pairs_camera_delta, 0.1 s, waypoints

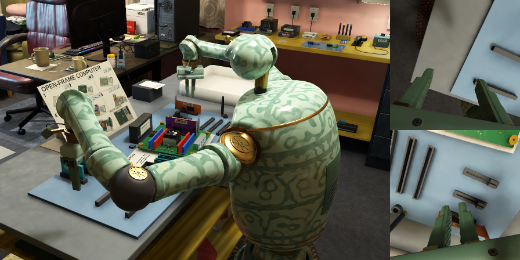R -21 -160 1760, -1 90 43, -99 5 -13, 12. L -296 130 1074, -2 90 44, 32 -41 85, 63. Base. Camera 1595, 2 -90 -44

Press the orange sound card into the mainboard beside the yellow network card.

R: position x=+2 y=-4 z=+14 rotation rx=-0.1 ry=+20.7 rz=+10.1 | L: position x=+0 y=+0 z=-1 rotation rx=-0.2 ry=-0.2 rz=-0.2 | base forward=-1 left=+0 turn_left=+0.0
